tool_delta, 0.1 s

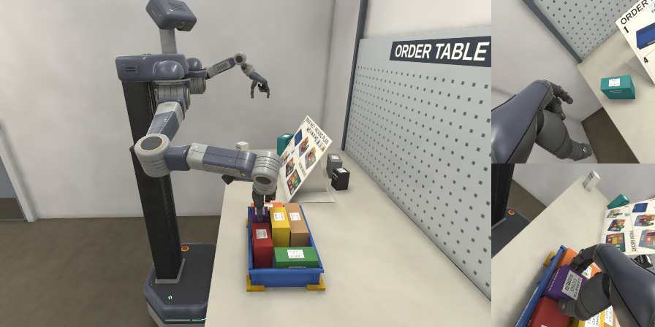R 35 477 710, 1 100 1, 0 -1 100, 47, tips 15 14 124, 24 76 125, 6 76 125, -10 43 56, -22 42 51. L 81 249 1567, 0 100 0, -100 0 5, 51, tips 15 -1 124, 15 -92 126, 6 -44 74, -10 -40 66, -21 -40 59. Base. Camera 1421, -1 40 92, 100 2 0

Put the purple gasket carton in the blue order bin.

R500501499500500500487t499500500i500499500m500499500r500500500l500500501 L500500500500500500499t500500500i500500500m500500500r500500499l500500500 B500500500
